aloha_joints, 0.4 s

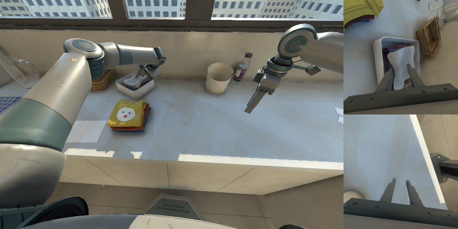R joints 102 55 -88 114 101 -98 -1, 539 -304 162, 0 0 -100, -87 49 0, 36. L joints 99 16 -117 60 69 -88 23, 834 304 88, 27 62 -73, 30 67 68, 45. Torso joints 668. Base. Head 6 48. Camera 135 7 522, 67 7 -74, 10 -99 0
[1.730, 0.276, -2.042, 1.053, 1.211, -1.540, 0.393, 0.36, 1.786, 0.963, -1.544, 1.982, 1.762, -1.705, -0.020, 0.28, 0.668, 0.000, 0.000, 0.000, 0.100, 0.829]

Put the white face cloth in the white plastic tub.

[1.745, 0.284, -2.006, 1.061, 1.253, -1.553, 0.374, 0.35, 1.786, 0.963, -1.544, 1.982, 1.762, -1.706, -0.020, 0.28, 0.668, 0.000, 0.000, 0.000, 0.100, 0.829]
